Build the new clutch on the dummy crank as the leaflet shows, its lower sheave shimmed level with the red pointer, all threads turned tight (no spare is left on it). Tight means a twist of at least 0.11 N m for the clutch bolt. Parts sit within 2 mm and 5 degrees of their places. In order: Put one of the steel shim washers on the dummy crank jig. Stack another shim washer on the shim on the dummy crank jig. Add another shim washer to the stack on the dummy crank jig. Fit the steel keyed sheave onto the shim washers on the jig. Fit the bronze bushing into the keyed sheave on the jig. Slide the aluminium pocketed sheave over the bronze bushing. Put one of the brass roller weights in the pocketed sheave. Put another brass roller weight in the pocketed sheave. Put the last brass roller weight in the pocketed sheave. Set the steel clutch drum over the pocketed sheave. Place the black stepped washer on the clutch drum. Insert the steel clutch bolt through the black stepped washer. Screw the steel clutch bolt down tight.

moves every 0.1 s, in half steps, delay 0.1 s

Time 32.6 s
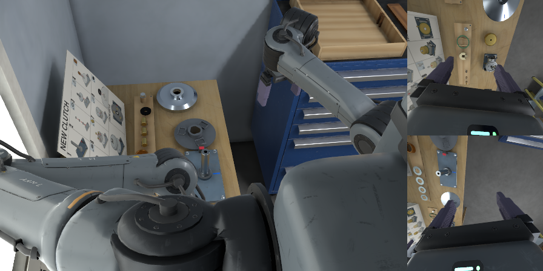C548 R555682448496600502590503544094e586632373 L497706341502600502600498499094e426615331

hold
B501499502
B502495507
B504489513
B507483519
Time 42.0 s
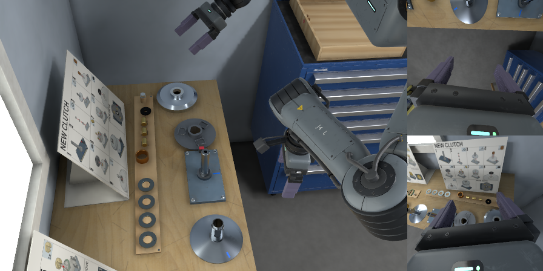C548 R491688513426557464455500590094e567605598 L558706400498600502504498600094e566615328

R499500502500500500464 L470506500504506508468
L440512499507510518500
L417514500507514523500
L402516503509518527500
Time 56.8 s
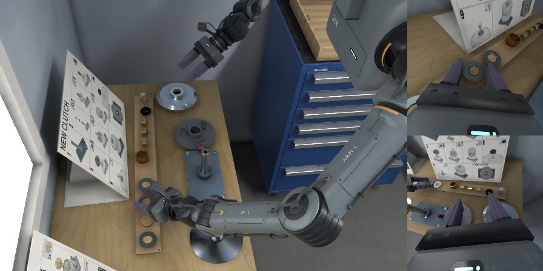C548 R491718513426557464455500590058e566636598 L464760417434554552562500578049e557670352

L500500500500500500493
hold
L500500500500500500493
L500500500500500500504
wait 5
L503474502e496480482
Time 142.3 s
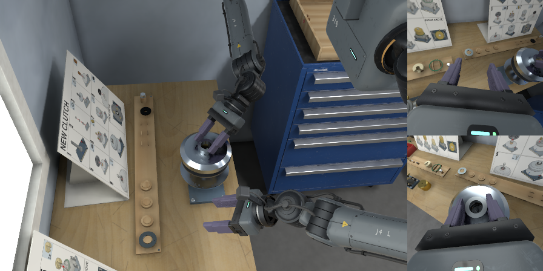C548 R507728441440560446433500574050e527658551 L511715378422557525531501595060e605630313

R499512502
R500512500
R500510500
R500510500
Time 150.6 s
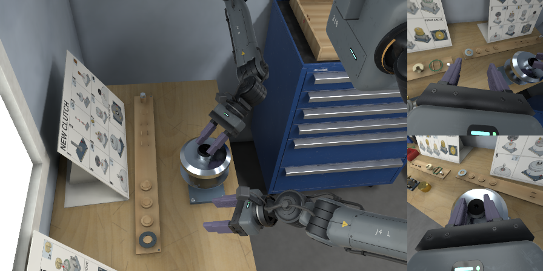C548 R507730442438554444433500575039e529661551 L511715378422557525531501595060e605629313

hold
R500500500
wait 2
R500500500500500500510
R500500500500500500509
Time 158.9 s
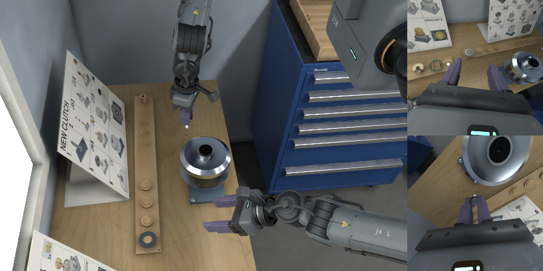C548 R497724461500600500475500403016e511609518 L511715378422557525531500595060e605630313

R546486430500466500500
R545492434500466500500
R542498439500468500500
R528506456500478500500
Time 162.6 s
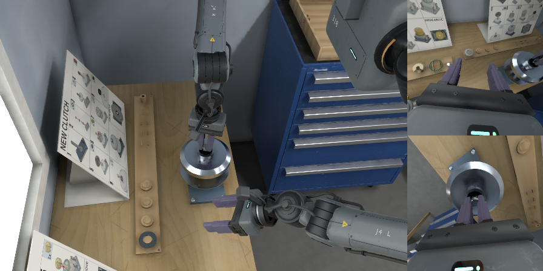C548 R509730444500600500409500541016e511624507 L511715378422557525531501595060e605629313

R500502500500606500500e501524516
R499502502500606500500e501516506
R499502502500604500500
R497502500500604500500
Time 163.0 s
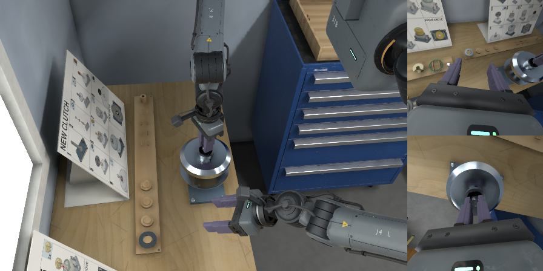C548 R509730444500600500466500594016e512629510 L511715378422557525531501595060e605629313

R499502502500606500500
R499502502500606500500e502522507
R499502502500604500500e500502500
R499502502500604500500e498496499
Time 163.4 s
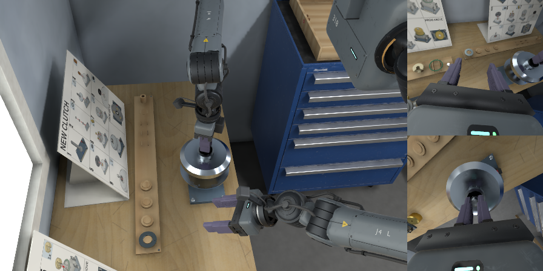C548 R509730443500600500544500590016e512633511 L511715378422557525531501595060e605629313

R499502502500606500500e500500497
R499502502500606500500e500502500
R499502502500604500500e500498500
R499502502500604500500e500500500
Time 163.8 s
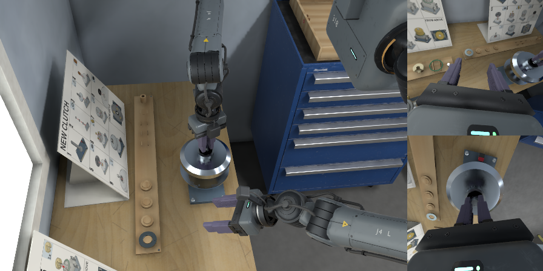C548 R509730443500600500598500522016e512633511 L511715378422557525531501595060e605629313

R499502502500606500500e500500497
R499502502500606500500e500502500
R499500502500604500500e498492499
R499500502500604500500
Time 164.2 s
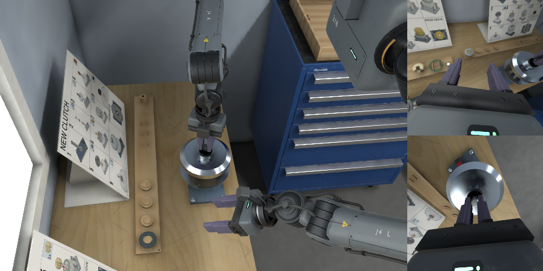C548 R509730443500600500589500454016e512632511 L511715378422557525531501595060e605630313

R499500502500606500500e502518504
R499500502500606500500
R499500502500598500500
R499500502500560500500
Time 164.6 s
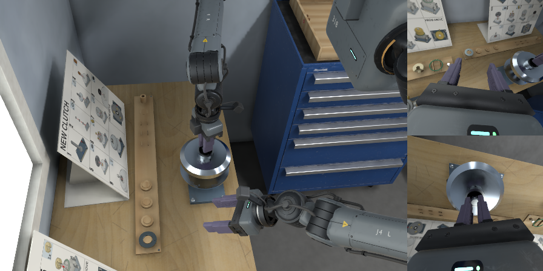C548 R509730443500600500529500404016e513637512 L511715378422557525531501595060e605630313

R499500502500520500500
hold
hold
R499500502500500500510
hold
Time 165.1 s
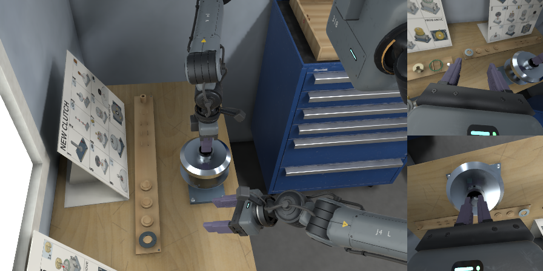C548 R509730443500600500512500401016e513638512 L511715378422557525531501595060e605630313

hold
R500500500
hold
hold
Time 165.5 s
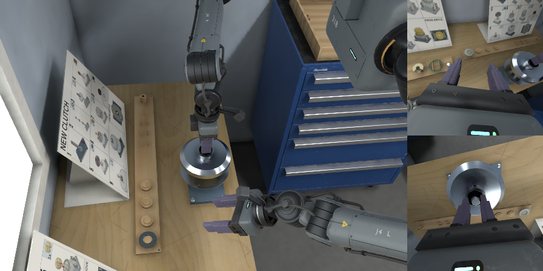C548 R509730444500600500512500401026e513638513 L511715378422557525531501595060e605630313

R500500500500476500500
R500500500500430500500e496478492
R500500500500400500500
R500500500500392500500
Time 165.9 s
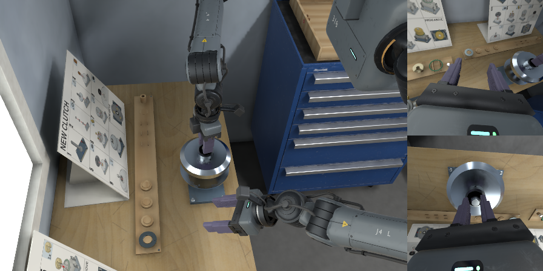C548 R509730444500600500554500416026e512634512 L511715378422557525531501595060e605629313

R501500498500390500500e496466489
R501500498500388500500
R500500500500390500500
R500500500500392500500
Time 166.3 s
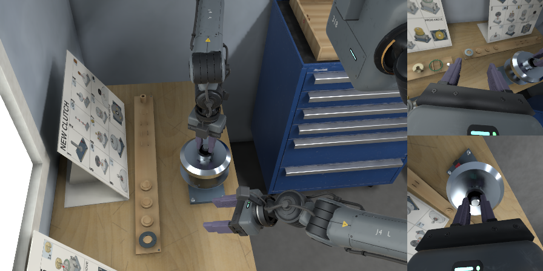C548 R509730444500600500600500494026e511628509 L511715378422557525531501595060e605630313

R500500500500390500500e499464482
R500500500500390500500
R499498502500390500500
R500498500500390500500e502462481
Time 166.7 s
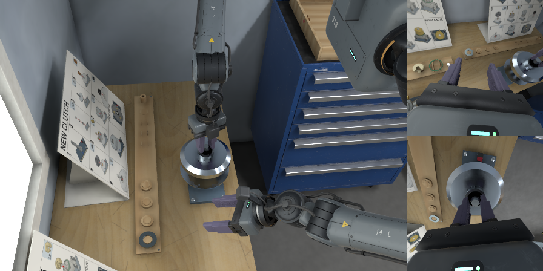C548 R509730444500600500578500562026e512620506 L511715378422557525531501595060e605630313

R500500500500390500500
R500500500500390500500
R500500500500392500500e507464478
R500500500499390502500
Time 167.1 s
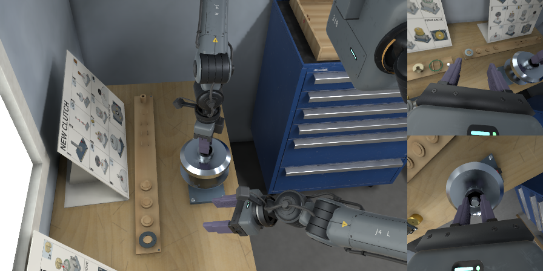C548 R509730444500600500506500600026e513612500 L511715378422557525531500595060e605629313

R500500500500390500500e505480486
R500498500500390500500e500500500
R500498500500392500500e498504506
R500500500500392500500e500498500
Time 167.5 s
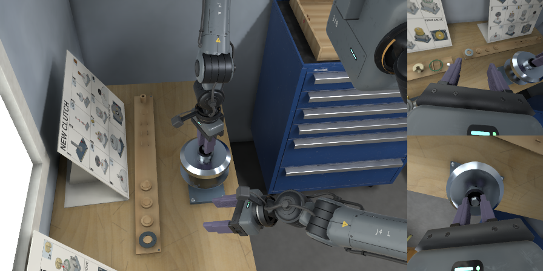C548 R509730444500600500430500572026e513610499 L511715378422557525531501595060e605629313

R500502500500390500500e500500500
R500500500500390500500e500500500
R500500500500390500500e500500500
R500500500500390500500e500500500
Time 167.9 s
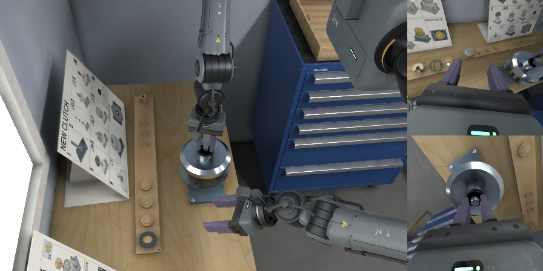C548 R509730444500600500400500496026e513610499 L511715378422557525531500595060e605629313

R500500500500390500500e500502500
R500500500500390500500e500502500
R500500500500390500500e500500500
R500500500500390500500
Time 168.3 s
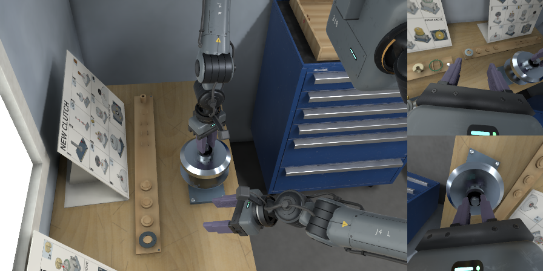C548 R509730444500600500436500423026e513610499 L511715378422557525531501595060e605629313

R500500500500390500500
R500500500500390500500
R500500500501416498500
R500498500500460500500
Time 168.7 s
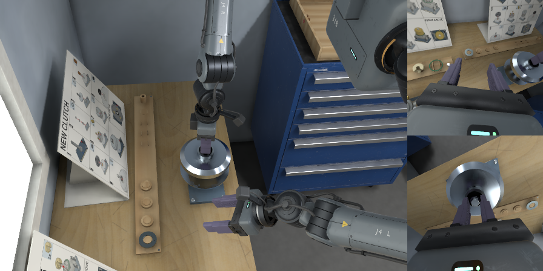C548 R509730444500600500507500400026e516604494 L511715378422557525531501595060e605629313

R499498502500490500500
hold
hold
R501500498500502500493
hold
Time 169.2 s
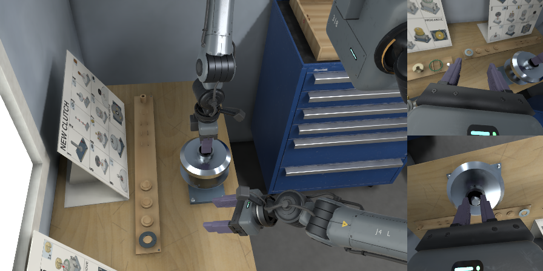C548 R509730444500600500512500401026e516604493 L511715378422557525531501595060e605629313

R500500500500500500500
hold
R500500500500500500493
hold
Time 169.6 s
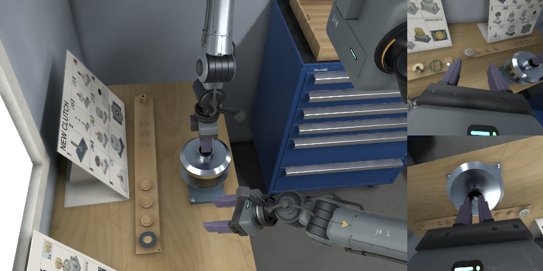C548 R509730444500600500512500401017e516604493 L511715378422557525531501595060e605629313

R500500500500500500494
hold
R500500500500524500494
R500502500500570500500
R500502500500600500500
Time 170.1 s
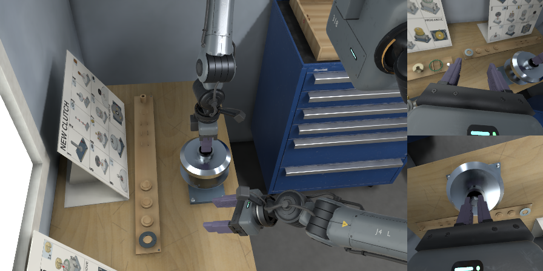C548 R509730444500600500497500400016e515606495 L511715378422557525531501595060e605629313

R500502500500608500500
R500502500500610500500
R500502500500612500500
R500502500500612500500
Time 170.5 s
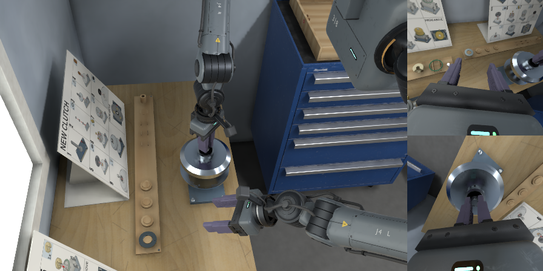C548 R509730444500600500425500434016e513614501 L511715378422557525531501595060e605629313

R500502500500610500500
R500502500500610500500
R500502500500610500500e498530519
R500502500500610500500
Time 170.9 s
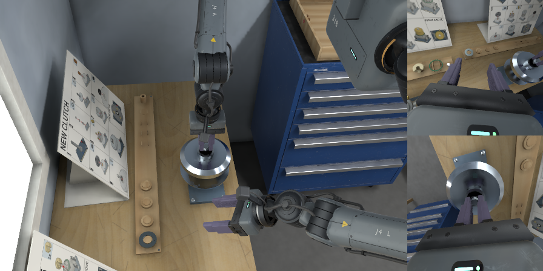C548 R509730444500600500401500512016e512621506 L511715378422557525531501595060e605629313

R500502500500610500500
R498502499500610500500
R498502499500610500500
R497502500499610502500
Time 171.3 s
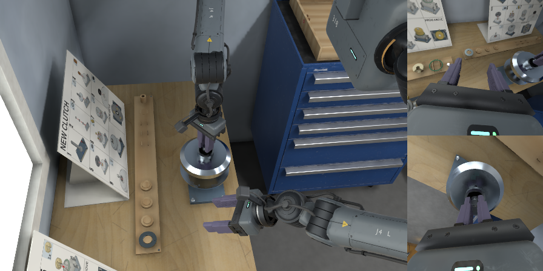C548 R509730444500600500443500582016e512629509 L511715378422557525531500595060e605629313

R499502502500610500500
R499502502500610500500e502516504
R499502502500610500500e500502500
R499502502500610500500e500496497
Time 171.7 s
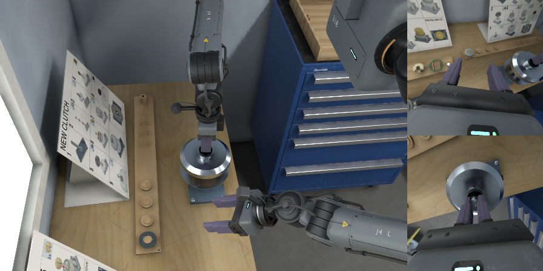C548 R509730443500600500523500597016e512633511 L511715378422557525531501595060e605629313

R499502502500610500500e500500500
R499502502500610500500e500498497
R499502502500610500500e500504500
R499502502500610500500e500502500
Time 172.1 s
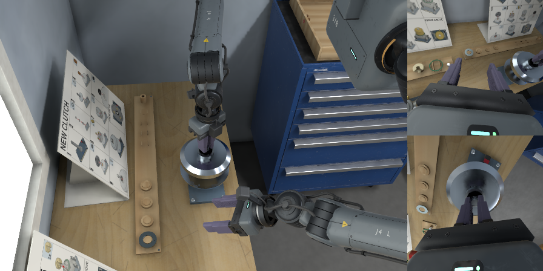C548 R509730443500600500587500549016e512633511 L511715378422557525531501595060e605629313

R499502502500610500500e500502500
R499502502500610500500e500496497
R499502502500610500500e500502500
R499502502500610500500e500498497
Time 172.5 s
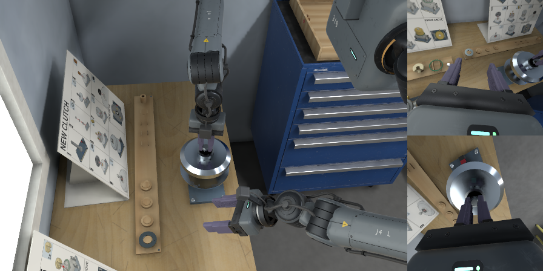C548 R509730443500600500594500467016e512633511 L511715378422557525531501595060e605630313

R499502502500610500500
R499502502500610500500
R499502502500610500500e504524508
R499502502500584500500
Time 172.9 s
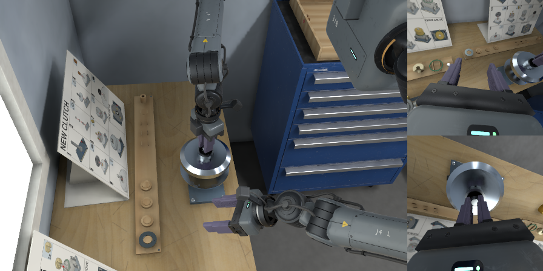C548 R509730443500600500539500408016e513636512 L511715378422557525531501595060e605630313

R499502502500540500500
hold
hold
R499502502500500500510
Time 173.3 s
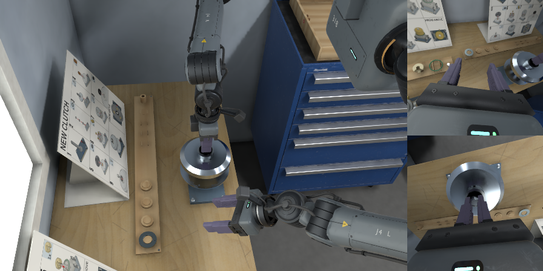C548 R509730443500600500512500401016e513638512 L511715378422557525531501595060e605629313

hold
hold
hold
R501498498500492500500
R501498498500452500500
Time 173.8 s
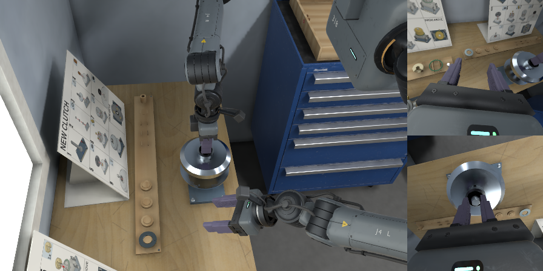C548 R509730444500600500512500401026e513638512 L511715378422557525531501595060e605630313

R501500498500412500500
R500500500500394500500
R500500500500390500500e496468489
R500500500500390500500
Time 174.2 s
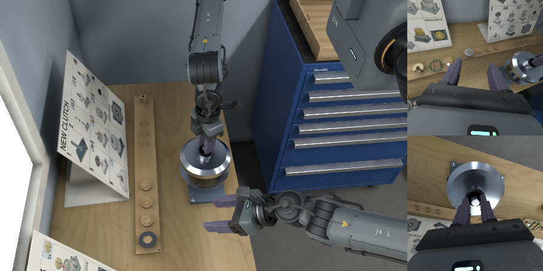C548 R509730444500600500577500436026e512632511 L511715378422557525531501595060e605629313

R500500500500390500500
R500500500500390500500e497466488
R500498500500390500500
R500498500500390500500
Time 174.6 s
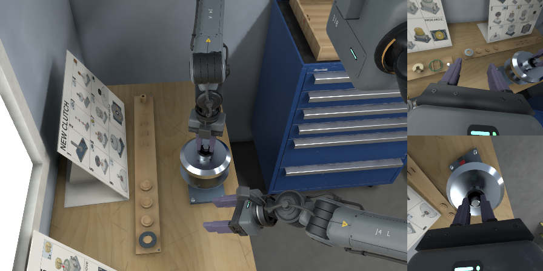C548 R509730444500600500600500504026e511625508 L511715378422558525531501595060e605630313

R500500500500390500500e500462480
R500500500500390500500
R500500497500390500500
R500500500500390500500
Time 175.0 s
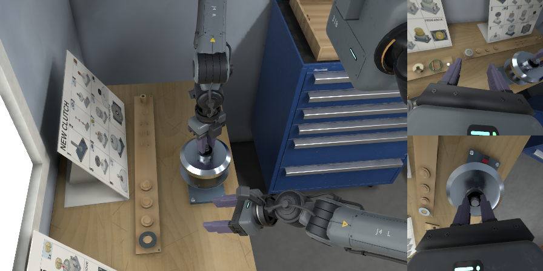C548 R509730444500600500555500583026e512618504 L511715378422557525531501595060e605630313

R500500500500390500500e508462473
R500500500500390500500
R500500500500390500500e506478482
R500500500500390500500e502490494
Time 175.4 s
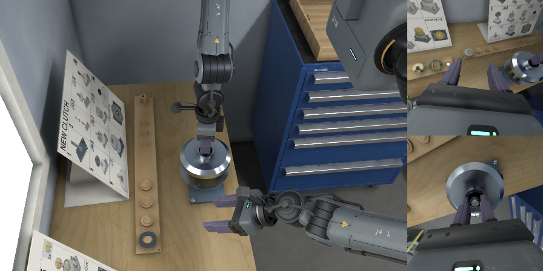C548 R509730444500600500475500597026e513611499 L511715378422557525531501595060e605630313

R500500500500390500500e500496500
R500500500500390500500e498504506
R500500500500392500500e498504506
R500500500500392500500e501494498
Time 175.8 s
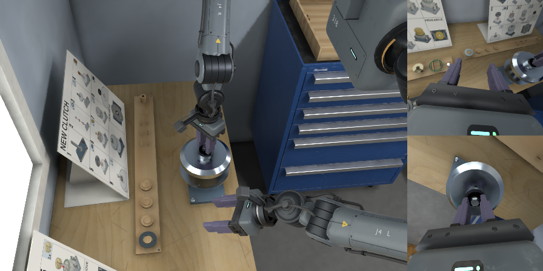C548 R509730444500600500417500555026e513611499 L511715378422557525531501595060e605629313

R500500500500390500500e500498500
R500500500500390500500e500500500
R500500500500390500500e500498500
R500500500500390500500e500500500
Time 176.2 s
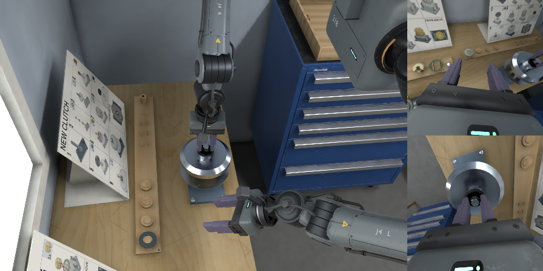C548 R509730444500600500403500475026e513610499 L511715378422557525531501595060e605629313

R500500500500390500500e500502500
R500500500500390500500e503492492
R500500500500390500500
R498500499500390500500
